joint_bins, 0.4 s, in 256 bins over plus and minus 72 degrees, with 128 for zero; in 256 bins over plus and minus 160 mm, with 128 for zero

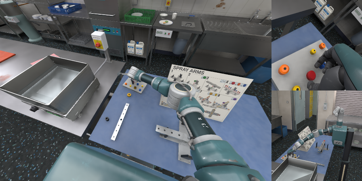R joints 71 -9 -98 50 -136 52 -118, 640 210 40, 1 0 -100, 96 27 1, 20, tips 15 22 124, 15 71 125, 7 44 74, -10 40 66, -22 39 59. Torso joints 793. Base. Head 18 54. Camera 125 22 645, 56 18 -81, 30 -95 0

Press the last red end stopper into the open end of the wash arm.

127 127 127 126 128 127 128 31 128 132 128 128 122 128 128 128 128 128 128 128 128 128 128 128 128 128 128 128 128
